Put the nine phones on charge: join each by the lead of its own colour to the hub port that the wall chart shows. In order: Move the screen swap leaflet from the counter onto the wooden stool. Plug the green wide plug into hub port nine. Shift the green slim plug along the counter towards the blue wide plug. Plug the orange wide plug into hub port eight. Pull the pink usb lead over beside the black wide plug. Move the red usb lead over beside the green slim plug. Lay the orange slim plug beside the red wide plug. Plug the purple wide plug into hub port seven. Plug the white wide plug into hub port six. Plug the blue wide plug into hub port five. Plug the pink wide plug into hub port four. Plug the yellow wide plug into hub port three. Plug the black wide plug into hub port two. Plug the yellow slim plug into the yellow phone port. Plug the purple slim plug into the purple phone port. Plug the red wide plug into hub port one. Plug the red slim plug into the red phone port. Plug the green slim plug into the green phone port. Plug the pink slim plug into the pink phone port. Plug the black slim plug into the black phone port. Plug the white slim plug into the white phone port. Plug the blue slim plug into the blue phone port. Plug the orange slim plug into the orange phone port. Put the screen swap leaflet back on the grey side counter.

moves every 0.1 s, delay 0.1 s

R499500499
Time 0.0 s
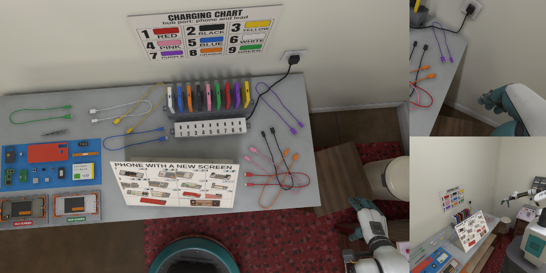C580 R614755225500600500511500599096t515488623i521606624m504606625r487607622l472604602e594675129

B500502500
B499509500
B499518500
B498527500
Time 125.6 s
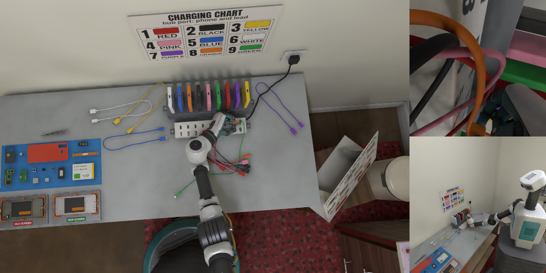C580 R530804315589545510491495599003t516534606i518559608m507545562r490543556l478541551e505752215

R503505498499496509500t505522486i505479485
R502506498500498507500t505523486i505478485
R499506498500503503500
R498506497499508501500
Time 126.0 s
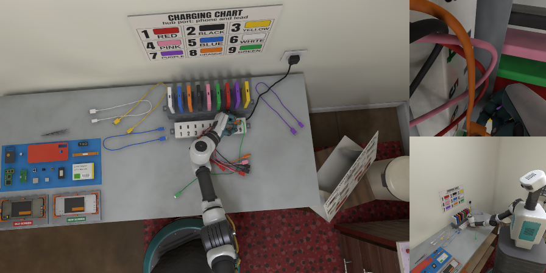C580 R531805315585552513488495599002t515535605i518559608m507545562r490543556l478541551e508755211

R497507497499509500500
R497507497500504500500
R498508496500498500500
R498509496500496500500
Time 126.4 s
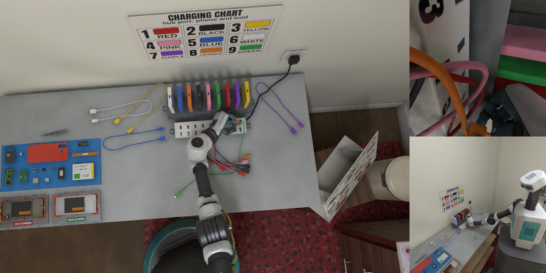C580 R530805315585553506497493600002t514535606i518559608m507545562r490543556l478541551e505751216

R498510496500497499500
R498510496499498499500
hold
hold
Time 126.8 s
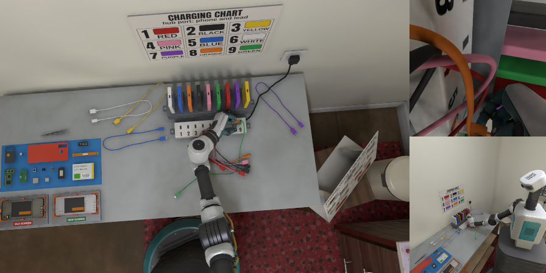C580 R530805315585552510493492599001t513536605i518559608m507545562r490543556l478541551e506753214

hold
hold
hold
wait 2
R500510496498502503500
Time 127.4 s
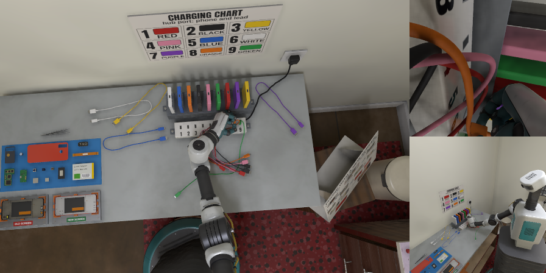C580 R530805315585552511493492599001t513536605i518559608m507545562r490543556l478541551e506753214

R502511496498504505500
R502511495498502504500
R501512495498498501500
R501512495498495500500
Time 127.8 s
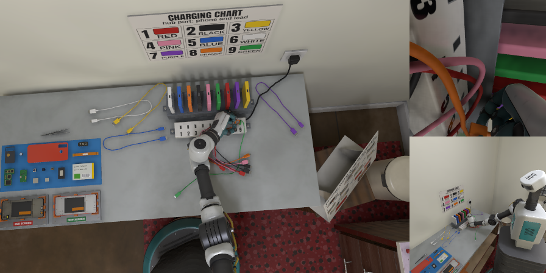C580 R530806315582557509495491599001t513536605i518559608m507545562r490543556l478541551e507754213

R501512495498493499500
R501512495498496499500
R500512495498501499500
R500512494499503499500
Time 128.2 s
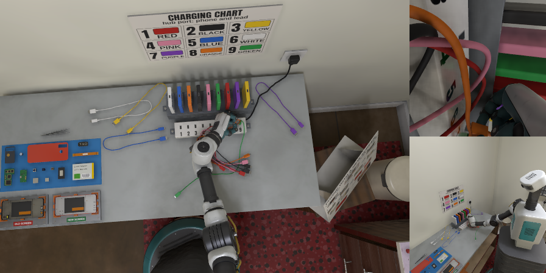C580 R530806315581557515488491599001t513536604i518560608m507545562r490543556l478541551e509756210

R500513494499503500500
R500513494498502500500
hold
hold
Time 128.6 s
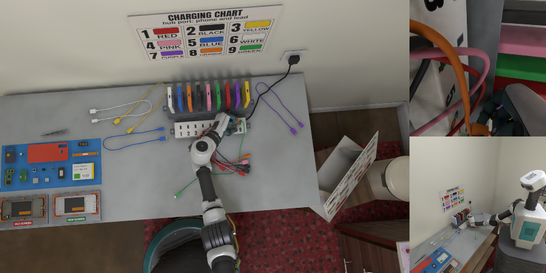C580 R530806315581557513492490599001t512537604i518560608m507545562r490543556l478541551e508755212

hold
R502514495497498502500
R503514495497496504500
R503515495497498503500
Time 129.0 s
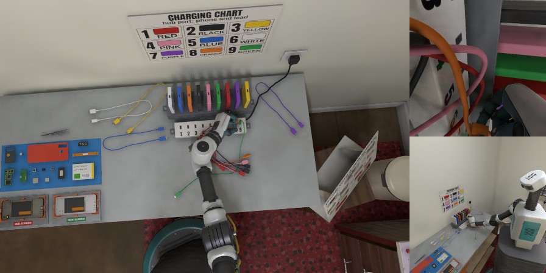C580 R531807315580559514490490599001t512537604i518560608m507545562r490543556l478541551e508756211

R501514495498503501500
R500514494498507499500
R500514494497508499500
R500514494497504499500
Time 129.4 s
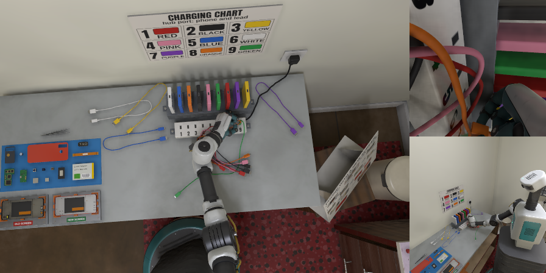C580 R531807315579560512494488599001t512537604i518560608m507545562r490543556l478541551e509756211

R501515494497500499500
R501516494497498499500
R501516493497498499500
hold
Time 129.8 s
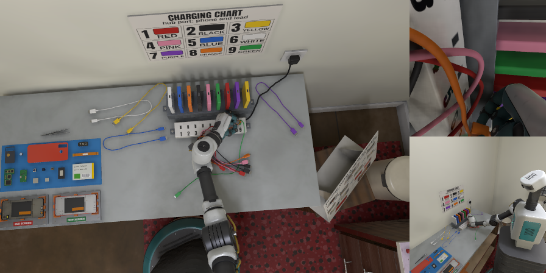C580 R531807315579561512494488599001t512537604i518560608m507545562r490543556l478541551e509756211

hold
R501515494496500499500
hold
hold
